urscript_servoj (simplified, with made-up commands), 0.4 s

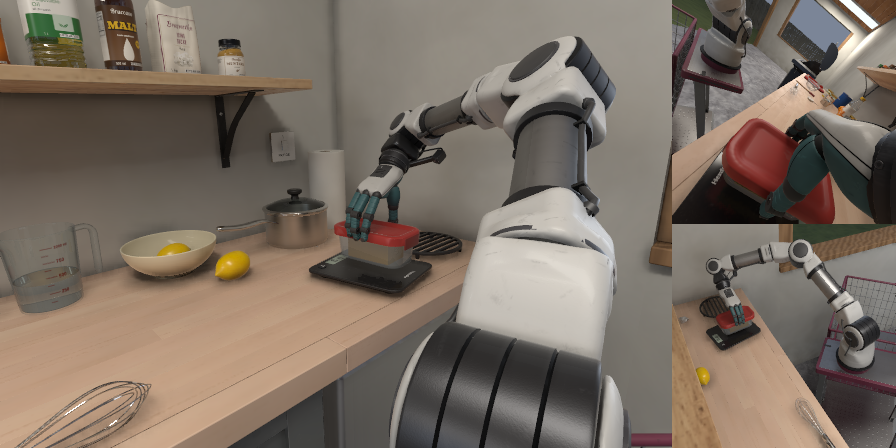R joints -57 -55 -120 73 -7 97 -119, 316 -659 1015, 10 9 -99, 61 78 13, 93, tips 15 -10 123, 21 99 125, 4 99 125, -12 100 122. Camera 364 114 1239, 4 -97 -26, -100 -4 -3
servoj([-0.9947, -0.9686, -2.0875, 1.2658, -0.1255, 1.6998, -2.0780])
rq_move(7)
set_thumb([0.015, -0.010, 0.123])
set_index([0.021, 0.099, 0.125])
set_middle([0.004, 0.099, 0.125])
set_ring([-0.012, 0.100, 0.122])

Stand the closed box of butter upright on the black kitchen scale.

servoj([-0.9963, -0.9977, -2.1034, 1.2645, -0.1437, 1.6661, -2.0852])
rq_move(46)
set_thumb([0.015, 0.014, 0.126])
set_index([0.021, 0.083, 0.127])
set_middle([0.004, 0.089, 0.125])
set_ring([-0.012, 0.097, 0.122])
